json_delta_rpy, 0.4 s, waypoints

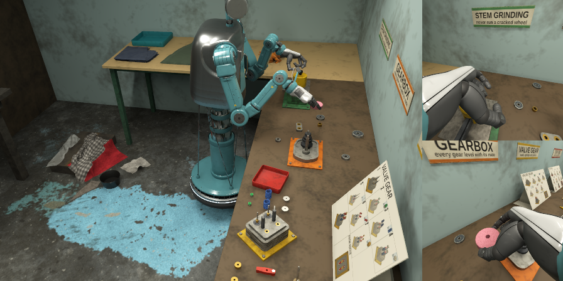R 517 -302 195, 63 31 -71, 43 -90 -1, 34, tips 17 13 124, 14 79 125, 6 45 62. L 446 6 237, 31 -58 -76, -88 -47 0, 26, tips 16 -18 107, 16 -75 107, 6 -44 74. Base. Camera 275 -1880 1086, -15 80 -58, 99 14 -5

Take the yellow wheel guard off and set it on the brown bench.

{"right": {"position": {"x": 0.3, "y": 0.5, "z": 0.2}, "rotation": {"roll": -0.1, "pitch": 0.0, "yaw": 0.0}, "grip": 0.20, "thumb": {"thumb_x": -1.0, "thumb_y": 19.0, "thumb_z": -3.0}, "index": {"index_x": 2.1, "index_y": -19.6, "index_z": -3.9}, "middle": {"middle_x": 0.0, "middle_y": -0.5, "middle_z": 0.4}}, "left": {"position": {"x": 0.1, "y": 0.7, "z": 0.1}, "rotation": {"roll": -0.1, "pitch": 0.0, "yaw": 0.0}, "grip": 0.28, "thumb": {"thumb_x": -0.3, "thumb_y": 0.9, "thumb_z": -0.2}, "index": {"index_x": -0.1, "index_y": -0.1, "index_z": 0.0}, "middle": {"middle_x": 0.0, "middle_y": 0.0, "middle_z": -0.7}}, "base": {"forward": 11.6, "left": 99.3, "turn_left": -4.4}}
